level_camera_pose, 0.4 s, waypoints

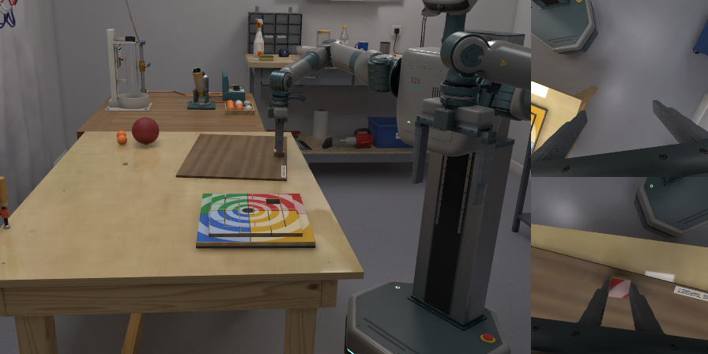R 65 580 2009, 1 100 0, 7 0 -100, 38. L 363 361 1006, 0 100 0, 58 0 -81, 128. Base. Camera 620, 1 33 94, 100 -2 0
R516645752501600500507500400038 L591590502500600500558500419128 B500500500

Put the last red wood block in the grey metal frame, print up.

R516634749501600500507500400026
